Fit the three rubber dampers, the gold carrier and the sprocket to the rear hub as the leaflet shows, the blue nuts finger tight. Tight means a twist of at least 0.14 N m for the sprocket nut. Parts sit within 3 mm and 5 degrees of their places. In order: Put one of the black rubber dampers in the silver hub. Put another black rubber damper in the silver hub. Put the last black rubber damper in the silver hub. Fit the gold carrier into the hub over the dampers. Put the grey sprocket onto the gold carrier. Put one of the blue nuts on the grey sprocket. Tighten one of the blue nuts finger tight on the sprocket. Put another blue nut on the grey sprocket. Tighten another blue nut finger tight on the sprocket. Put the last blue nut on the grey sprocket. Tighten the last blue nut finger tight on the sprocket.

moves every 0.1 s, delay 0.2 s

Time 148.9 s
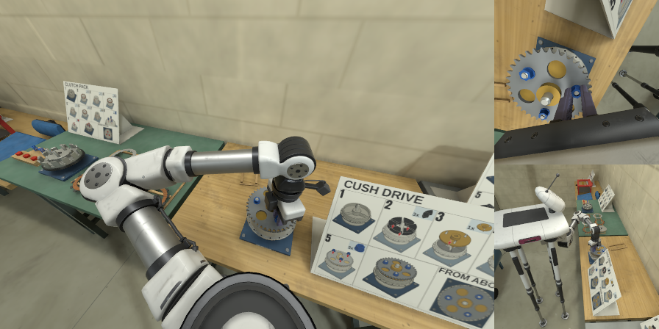C543 R523611308499600501514501401016e434566304

R500500500500558500500e500498499
R500500500499558501500e501498501
R500500500499558500500e500497499
R500500500499558500500e501502501
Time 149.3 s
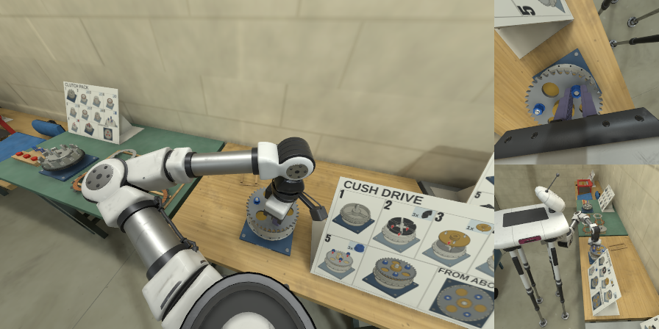C543 R523611308499600501433501426016e434566304

R500500500499558501500e500500502
R500500500499558501500e500498501
R500500500499558500500e500499500
R500500500499558500500e499500500
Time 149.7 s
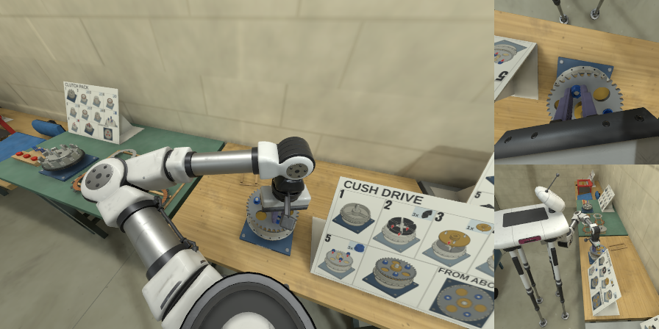C543 R523611309499600501400499503016e434567304

R500501500500555500510e500500500
R500500500500534500500
R500500500500512500500
hold
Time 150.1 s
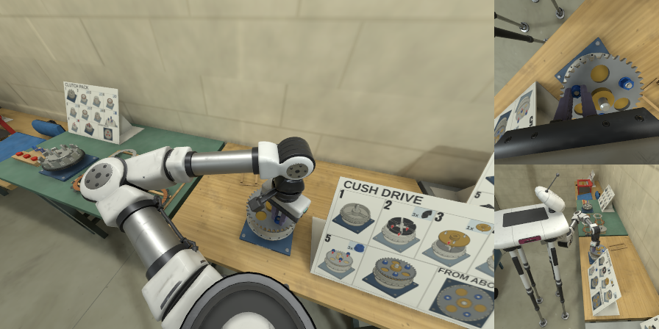C543 R523611309499600501437499578016e434566304

R500500500500496500500
R500499500500476500500
R500499500500454500500
R500499500500444500500e498469487
